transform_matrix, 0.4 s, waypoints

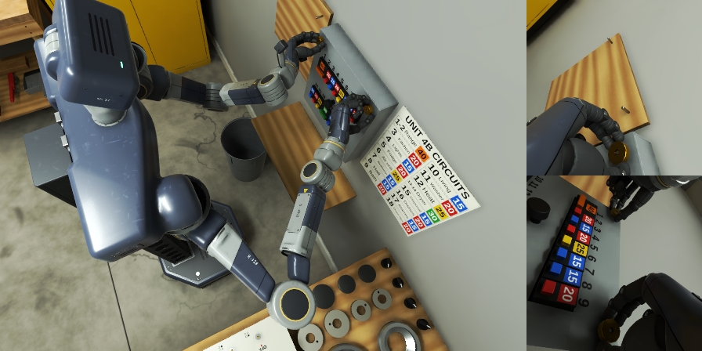R 619 -153 1334, 100 -3 0, 3 95 31, 24, tips 15 25 124, 24 64 125, 6 64 125, -10 40 66, -21 40 59. L 626 114 1333, 100 -3 -1, -2 -98 20, 22, tips 15 -29 124, 24 -67 125, 6 -66 125, -10 -40 66, -21 -39 59. Base. Camera 141 -443 1989, 20 34 -92, 90 -44 3
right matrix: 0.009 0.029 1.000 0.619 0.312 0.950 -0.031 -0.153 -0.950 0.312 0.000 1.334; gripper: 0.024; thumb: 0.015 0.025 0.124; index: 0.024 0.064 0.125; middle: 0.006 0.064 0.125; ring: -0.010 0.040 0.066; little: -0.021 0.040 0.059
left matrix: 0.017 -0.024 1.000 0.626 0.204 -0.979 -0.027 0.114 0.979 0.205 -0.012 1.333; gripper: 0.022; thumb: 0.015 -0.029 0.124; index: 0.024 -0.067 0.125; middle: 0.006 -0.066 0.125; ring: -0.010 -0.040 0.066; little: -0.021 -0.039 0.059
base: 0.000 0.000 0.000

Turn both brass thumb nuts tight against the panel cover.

right matrix: 0.014 0.028 1.000 0.619 0.388 0.921 -0.031 -0.154 -0.922 0.388 0.002 1.334; gripper: 0.004; thumb: 0.017 0.046 0.119; index: 0.022 0.056 0.122; middle: 0.006 0.055 0.122; ring: -0.010 0.040 0.062; little: -0.020 0.040 0.056
left matrix: 0.011 -0.026 1.000 0.625 0.038 -0.999 -0.026 0.113 0.999 0.038 -0.010 1.333; gripper: 0.004; thumb: 0.017 -0.047 0.118; index: 0.022 -0.056 0.122; middle: 0.005 -0.056 0.121; ring: -0.010 -0.040 0.060; little: -0.020 -0.040 0.054
